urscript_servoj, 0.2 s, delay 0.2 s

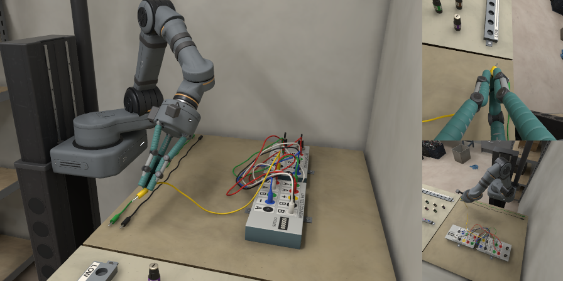R joints -44 83 16 117 -74 58 -154, 342 -272 939, -24 -64 -73, -55 -53 64, 8. Torso joints 641. Base. Camera 668 -973 1340, -23 90 -36, 97 24 1
servoj([-0.7701, 1.4453, 0.2716, 2.0348, -1.2859, 1.0076, -2.6855])
rq_move(239)
set_torso([0.641])
set_base([0.000, 0.000, 0.0000])

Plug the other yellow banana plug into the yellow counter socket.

servoj([-0.6543, 1.2744, 0.2445, 1.6984, -0.8487, 1.2494, -2.8786])
rq_move(254)
set_torso([0.639])
